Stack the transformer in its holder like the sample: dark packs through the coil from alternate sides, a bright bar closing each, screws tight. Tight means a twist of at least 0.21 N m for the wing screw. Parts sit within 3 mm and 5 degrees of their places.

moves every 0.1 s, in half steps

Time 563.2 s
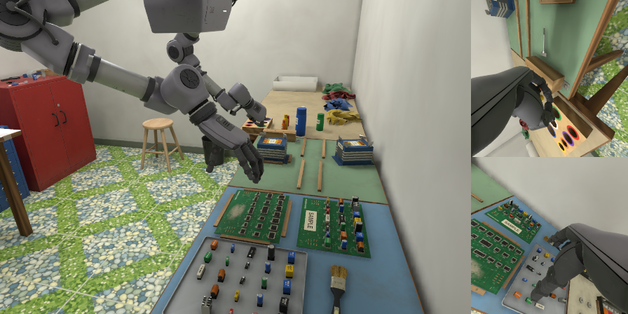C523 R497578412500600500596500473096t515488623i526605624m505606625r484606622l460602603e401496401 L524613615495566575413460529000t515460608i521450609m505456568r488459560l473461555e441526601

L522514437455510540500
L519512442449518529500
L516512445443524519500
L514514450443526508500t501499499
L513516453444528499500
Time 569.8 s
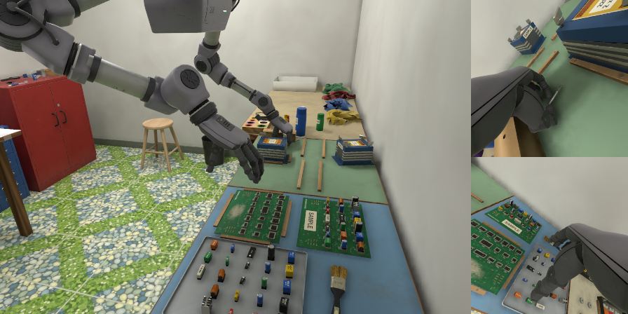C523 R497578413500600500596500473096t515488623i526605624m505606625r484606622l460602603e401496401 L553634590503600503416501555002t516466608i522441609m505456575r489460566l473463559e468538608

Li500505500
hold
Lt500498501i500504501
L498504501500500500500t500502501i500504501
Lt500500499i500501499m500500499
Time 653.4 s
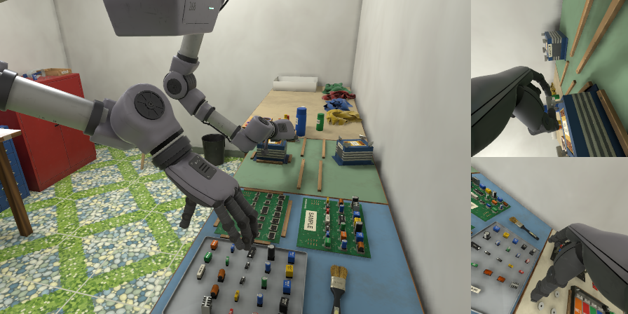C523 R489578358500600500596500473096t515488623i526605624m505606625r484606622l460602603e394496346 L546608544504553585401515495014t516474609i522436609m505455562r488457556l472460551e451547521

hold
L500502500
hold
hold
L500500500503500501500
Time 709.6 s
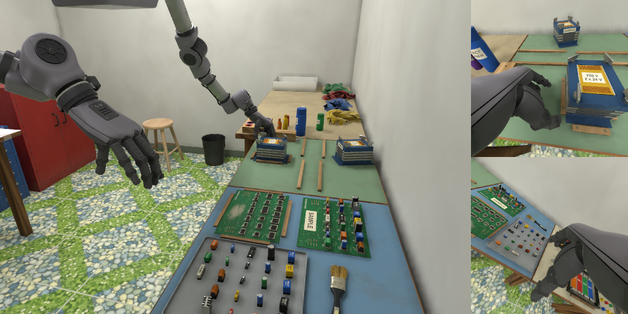C523 R448561378500600500596500473096t515488623i526605624m505606625r484606622l460602603e353478365 L530623578495587451402487486041t515483624i525399626m505456574r489460566l473463560e458525571

Re496504508 L505532490t500502500i500501500m500501500r500501500l500499500e515480524
Re496504508 L501520497t499500500i500501499m500500501r500500501e500476536
Re496504508 L502512499t500501500l500501501e491472546
Re496504508 Lt500500501i500501499e490472548
Re496504508 Li500503499e488472549
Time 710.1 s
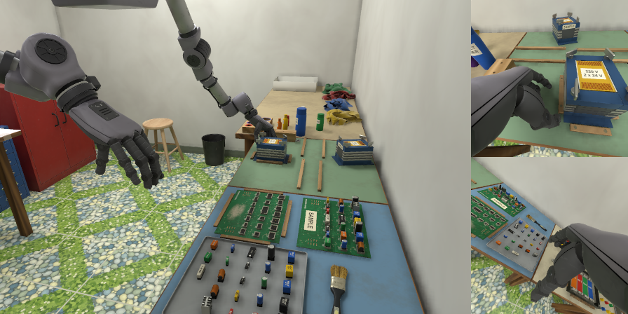C523 R448561378500600500596500473096t515488623i526605624m505606625r484606622l460602603e353478365 L531626576495587451402486485036t515481625i525404626m505456574r489460566l473463559e462526568

L500500500500500500500t500499500i500504500
Lt500500499i499505500
Li499506500
Lt500501500
Li500505500
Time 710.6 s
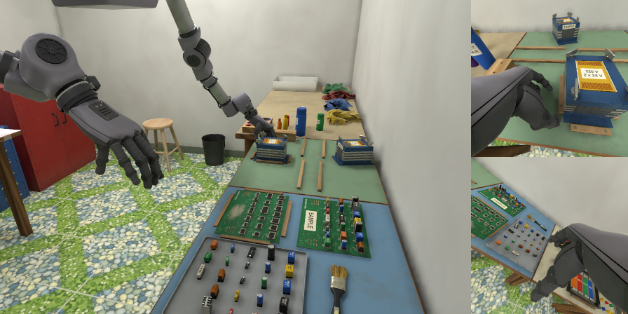C523 R448561378500600500596500473096t515488623i526605624m505606625r484606622l460602603e354478365 L530626576495587451402486485032t515482624i524412625m505456574r489460566l473463559e462526568

Li499506500
Lt500499500
Lt500498500i499505500
Li499505500
Lt500498500i500505500
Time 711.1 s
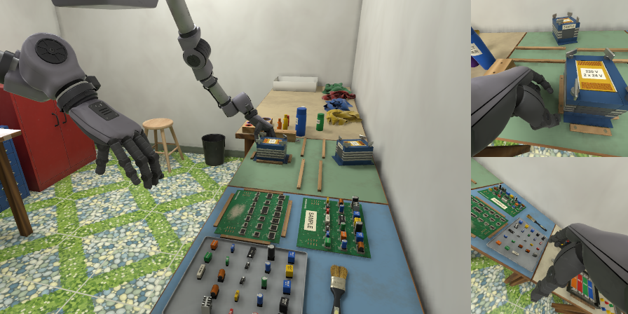C523 R448561378500600500596500473096t515488623i526605624m505606625r484606622l460602603e354478365 L530626576495587451402486485027t515480624i523420626m505456574r489460566l473463559e462526568

Lt500497500i500505500
Lt500497500i500505500
Lt500497500i500505500
Lt500497500i500505500
Lt500497500i500505500
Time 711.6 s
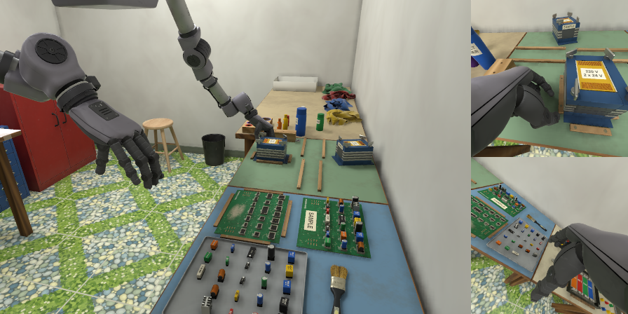C523 R448561378500600500596500473096t515488623i526605624m505606625r484606622l460602603e354478365 L530626576495587451402486485019t515476624i523428626m505456574r489460566l473463559e462526568

Lt500496500i500505500
R500502500e495510508 L500498500503498503500t500496500i500505500
R500508500e495514508 Lt500496500i500505500e477504513
R501512502e499516503 Lt500496500i500505500e476508515
R500516500e500518500 Lt500496500i500505500e476512517
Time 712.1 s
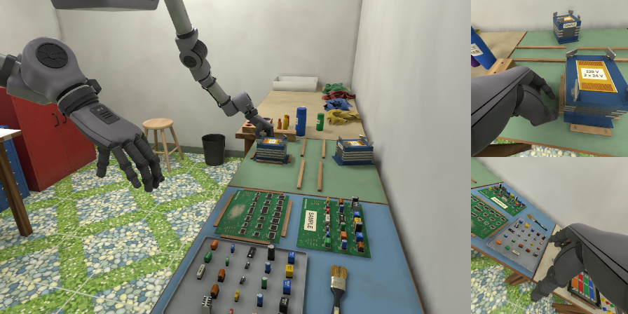C523 R448563378500600500596500473096t515488623i526605624m505606625r484606622l460602603e353480366 L530626576494588452402485484010t515471624i522436626m505456574r489460566l473463559e458527570

R500520500e500520500 Lt500496500i500505500e473514520
R500524500e500524500 Lt500496500i500505500e474514522
R500526500e500526500 Lt500496500i500505500e474514522
R500524500e500524500 Lt500496500i500505500e476514522
R500522500e500524500 Lt500496500i500505500e480512520
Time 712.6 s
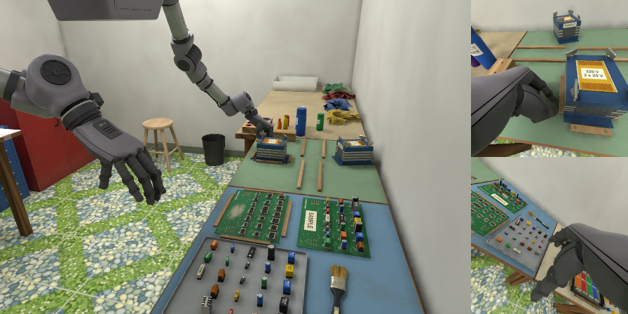C523 R448570378500600500596500473096t515488623i526605624m505606625r484606622l460602603e353487366 L530626576494588452402485484000t515465624i521443626m505456574r489460566l473463559e452531576

R500522500e500522500 Lt500495500i500506500e483512519
R500518500e500518500 Lt500495500i500506500e487510516
R500514500e500514500 Lt500495500i500505500e491508512
R500510500e500510500 Li500504499
Re500504500 L500502500t501487495i499515494m500500498r500500498l500499499
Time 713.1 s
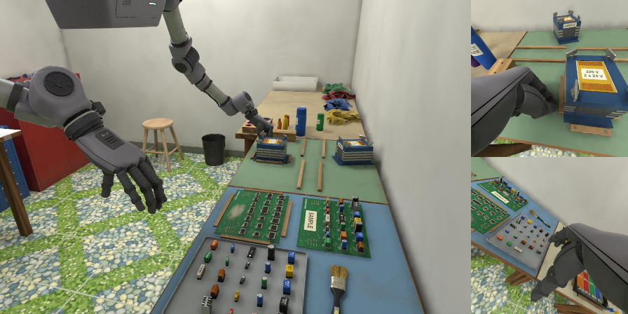C523 R448574378500600500596500473096t515488623i526605624m505606625r484606622l460602603e353491366 L530626576494588452402485484000t515460625i521449626m505456574r489460566l473463559e449533580

Lt503477490i498524488m500500497r500500497l500500497
Lt502484494i499517493m500500497r500500497
Lt502495498i500506498m500500497r500500497l500500498
Lt502499499i500502499m500500497r500500497l500500498
Lt502500500i500499501m500500497l500499498
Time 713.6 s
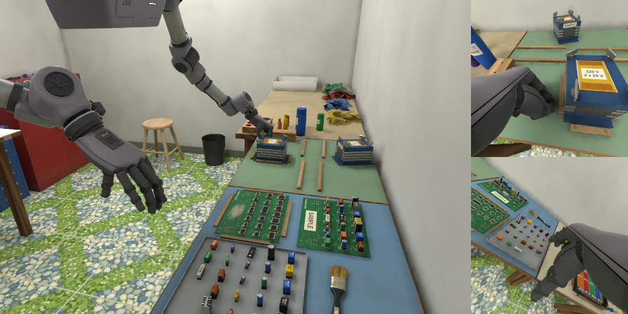C523 R448574378500600500596500473096t515488623i526605624m505606625r484606622l460602603e353491366 L530626576494588452402485484000t513460624i520452625m505456569r489460561l473462556e449533580

Lt501497499i500499500m500500499r500499500l500499499
Lt501495498i500501499m500500501r500500501l500499501
L501502496499502498500t501495499i500504499m500500501l500500501
L500506489497504497500t501496499m500500499r500500499
L499506485494502496500m500500499l500500499
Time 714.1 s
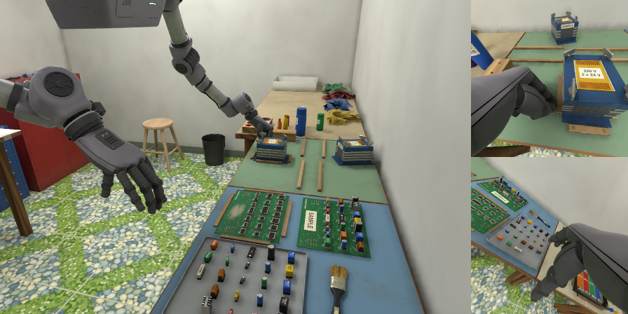C523 R448574378500600500596500473096t515488623i526605624m505606625r484606622l460602603e353491366 L531627574495587451402486486000t513459624i521450626m505456569r489459561l473462556e449534579

L497504486
L497500491
L497500491
L497500491i500503499
L498500490
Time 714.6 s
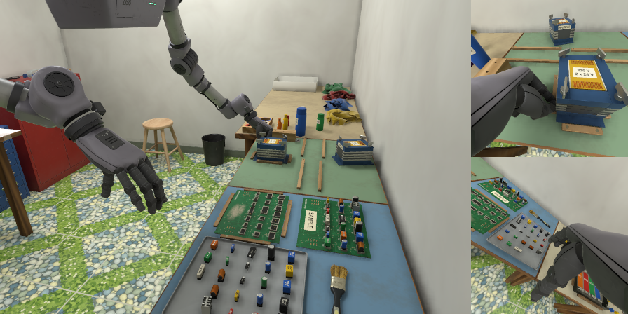C523 R448574378500600500596500473096t515488623i526605624m505606625r484606622l460602603e353491366 L530627572496586450402487486000t513459624i521450626m505456569r489459561l473462555e448534578

L498500490
L498502490498502501500t502488495i499512494
Lt504478490i498523488m500500499r500499499l500500499
L499502492t505473487i498528484m500500497r500499498l500499498
Lr500499497
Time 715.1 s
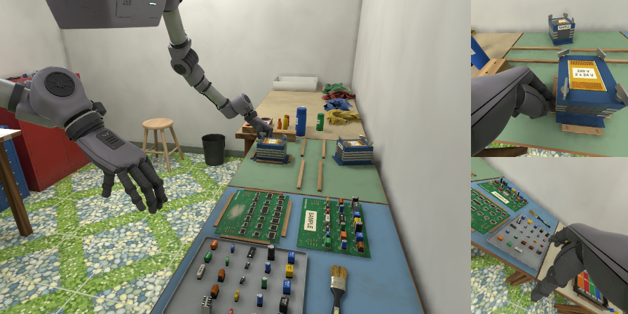C523 R449574379500600500596500473096t515488623i526605624m505606625r484606622l460602603e353491366 L530627572495587450402487487000t511450620i520453624m505456567r488458559l473461554e448534578

L496500495t507478490m500500497l500499498
L499498503m500500497r500499498l500499498
L500496511t507484492m500500497r500499498
L504494516499500503500i498521488m500500497
L503496514t505490495i499511494m500500497r500499498l500499498
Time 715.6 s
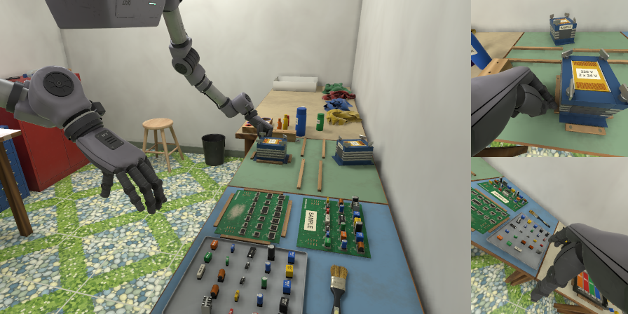C523 R448574378500600500596500473096t515488623i526605624m505606625r484606622l460602603e353491366 L530626574494586449402486487000t511447620i520459622m505455564r488457556l472460551e449534579

L503498508500500500500t505498500i500503498m500500497r500499498
Lt503510505i501491503
Lt503505503i500495501m500501502r500501502l500501502
Li500497501m500501504r500502504l500502503
L499494498t503503501i500498501m500501504r500502504l500502504
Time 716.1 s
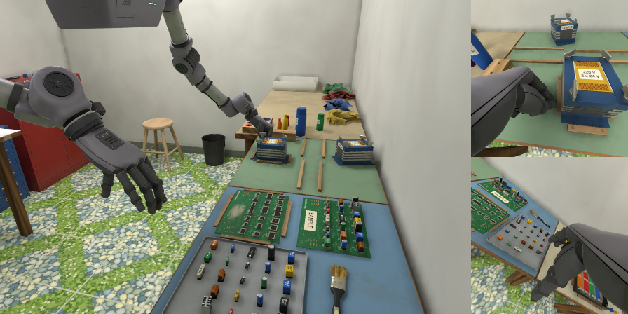C523 R448574378500600500596500473096t515488623i526605624m505606625r484606622l460602603e353491366 L530626575495586449402486487000t510450622i520455623m505455564r488458557l472461552e449534579

L498484494m500501504r500501503
L497482492502498499500t502504501
L497488491i500498501l500500501
L496496489r500500501
L498498490t501504501m500500501
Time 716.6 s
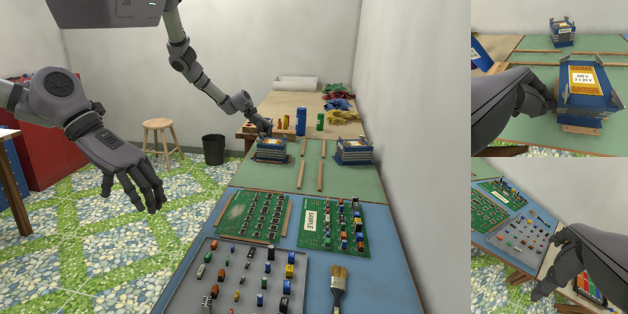C523 R448574378500600500596500473096t515488623i526605624m505606625r484606622l460602603e353491366 L530623572495587450402487486000t510451621i520455623m505456567r488458560l473461554e446532582

L499500492i500497502
L500500494
Lt501504501
hold
L500500494
L501504496t500504501
L503510501497502499500
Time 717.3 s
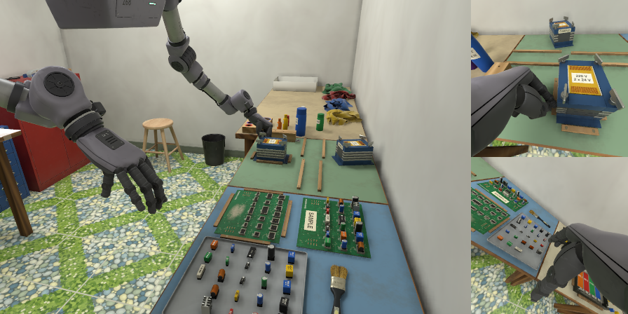C523 R448574378500600500596500473096t515488623i526605624m505606625r484606622l460602603e353491366 L530623572495587450402487486000t509451621i520456623m505456568r488458560l473461555e445532581

L501516504
L501518502i500496501
L497518499
L500510494i500496502
L499504492
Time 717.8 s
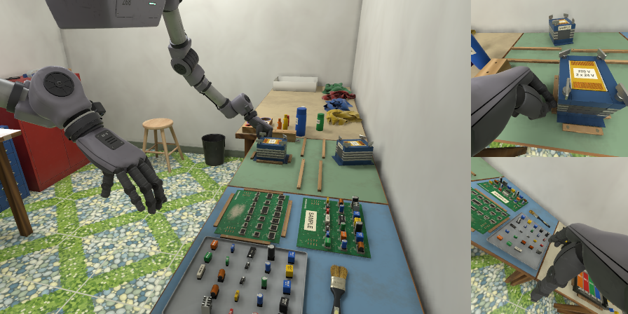C523 R448574378500600500596500473096t515488623i526605624m505606625r484606622l460602603e353491366 L530626572495586449402487487000t509452620i520456623m505456568r488458560l473461555e448534578

L496502489
L495502487
L498502488t500504501
hold
Li500497501
hold
L501502491
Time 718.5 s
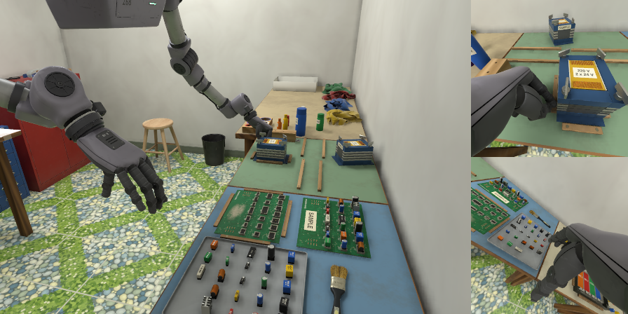C523 R448574379500600500596500473096t515488623i526605624m505606625r484606622l460602603e353491366 L530626572495586450402487487000t508453621i520454624m505456568r488458560l473461555e447534578

L503502501
L506492511497500499500
L508476521
L506462528
L504454524
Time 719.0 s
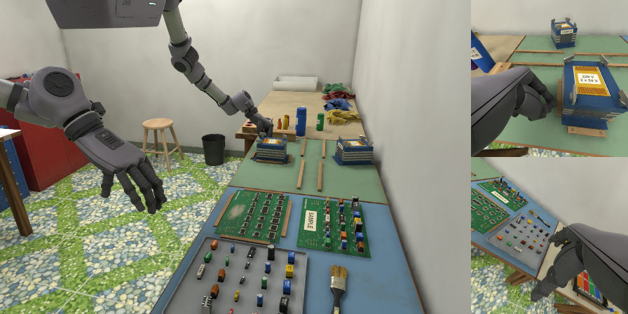C523 R448574378500600500596500473096t515488623i526605624m505606625r484606622l460602603e353491366 L531622576496586449402487487000t508454621i520454624m505456568r488458560l473461555e448532582

L504456516
L503470509498498501500
L502482506
hold
hold
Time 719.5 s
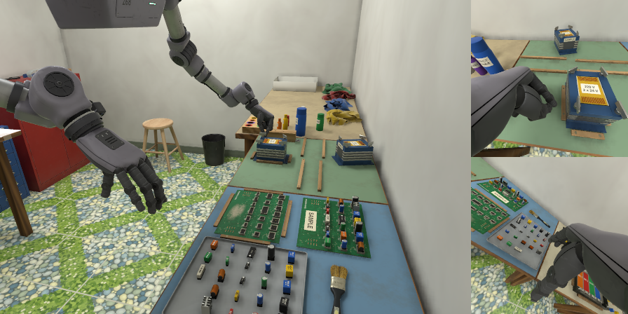C523 R448574378500600500596500473096t515488623i526605624m505606625r484606622l460602603e353491366 L532615578496586448402487486000t508454621i520454624m505456568r488458560l473461555e446527588

hold
hold
R500496500e500496500 L500496500t501501501
R500484500e500484500 L500484500e502484499
R500466500e501466497 L500468500e503468501
R500454500e510442481 L500456500e501456502
